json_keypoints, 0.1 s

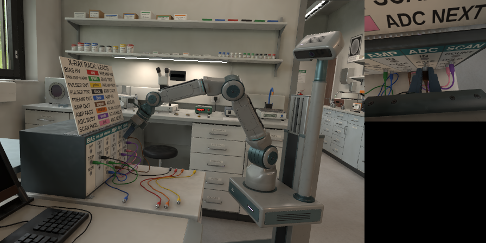R 714 -122 181, 55 -20 -81, -35 -94 0, 12. Base. Camera 711 1079 439, -21 -97 -15, -98 21 6
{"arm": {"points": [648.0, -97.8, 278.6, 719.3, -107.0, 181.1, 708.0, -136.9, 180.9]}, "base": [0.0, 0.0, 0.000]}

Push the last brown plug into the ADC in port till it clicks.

{"arm": {"points": [656.2, -101.3, 278.7, 725.1, -116.2, 181.0, 717.9, -134.8, 180.9]}}
